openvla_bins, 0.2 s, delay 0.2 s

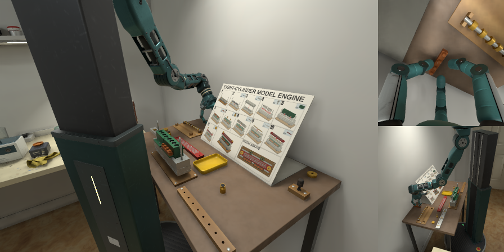R 129 -25 989, 16 89 42, -54 -28 79, 32, tips 0 -25 152, 21 12 153, -21 12 152. Base. Camera 395, -7 -93 -37

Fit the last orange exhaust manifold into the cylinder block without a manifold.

129 139 133 126 127 128 56 128 128 128 128 128 128 128 128 128 128 128 128
